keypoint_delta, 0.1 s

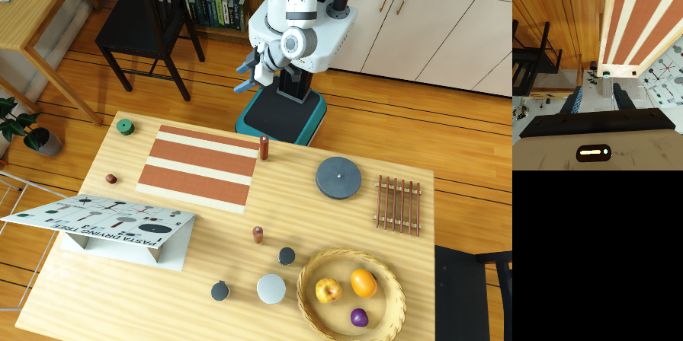R -60 683 570, -69 72 11, -10 7 -99, 58. Base. Camera 1719, -2 93 38, 100 2 0

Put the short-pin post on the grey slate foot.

R498491493530531486529520485
